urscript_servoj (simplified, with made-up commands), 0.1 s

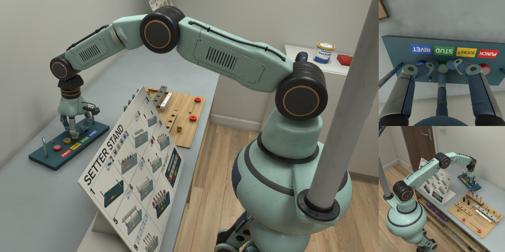R joints 6 67 54 0 56 -56, 657 -75 34, -1 -1 -100, 65 76 -1, 19, tips 0 -16 146, 16 10 146, -15 9 146. Torso joints 317. Base. Camera 172 728 688, 10 -83 -56, -98 -18 10
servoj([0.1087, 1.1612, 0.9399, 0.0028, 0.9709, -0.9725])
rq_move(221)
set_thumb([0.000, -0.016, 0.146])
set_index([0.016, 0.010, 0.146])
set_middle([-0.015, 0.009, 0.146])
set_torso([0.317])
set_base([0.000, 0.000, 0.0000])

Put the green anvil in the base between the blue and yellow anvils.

servoj([0.1085, 1.1616, 0.9404, 0.0029, 0.9695, -0.9724])
rq_move(246)
set_thumb([0.000, -0.017, 0.146])
set_index([0.015, 0.010, 0.146])
set_middle([-0.014, 0.009, 0.146])
